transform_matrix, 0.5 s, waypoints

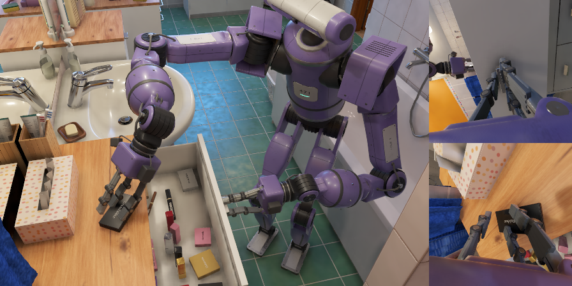R 795 -236 215, 61 -21 -77, -73 25 -64, 43. L 549 -42 96, 69 -73 -4, -3 3 -100, 10. Camera 1170 296 948, -64 -39 -66, -52 85 0
right matrix: -0.325 -0.726 0.606 0.795 -0.946 0.250 -0.207 -0.236 -0.001 -0.641 -0.768 0.215; gripper: 0.043
left matrix: -0.727 -0.028 0.686 0.549 -0.687 0.029 -0.726 -0.042 0.000 -0.999 -0.040 0.096; gripper: 0.010

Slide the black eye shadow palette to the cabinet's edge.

right matrix: -0.655 -0.581 0.483 0.796 -0.756 0.502 -0.421 -0.195 0.002 -0.641 -0.767 0.214; gripper: 0.044
left matrix: -0.725 -0.050 0.687 0.550 -0.689 0.047 -0.724 -0.041 0.004 -0.998 -0.069 0.094; gripper: 0.000
